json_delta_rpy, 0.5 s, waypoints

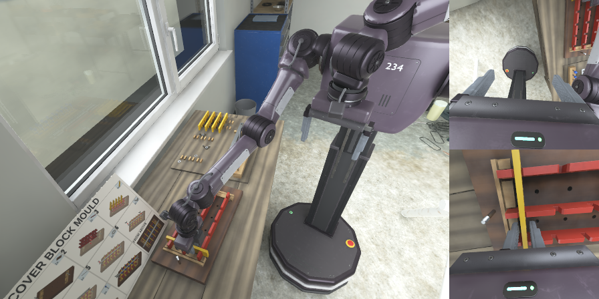R 634 -306 58, 0 0 -100, -97 -26 0, 20. L 376 -24 479, 0 0 -100, 0 -100 0, 110. Base. Camera 854 46 854, -58 -47 -66, -60 80 -5

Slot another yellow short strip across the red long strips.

{"right": {"position": {"x": -24.8, "y": -13.1, "z": 31.3}, "rotation": {"roll": 0.0, "pitch": 0.1, "yaw": -3.1}, "grip": 0.21}, "left": {"position": {"x": 0.0, "y": 0.1, "z": 0.1}}, "base": {"forward": 0.0, "left": 0.1, "turn_left": 0.0}}
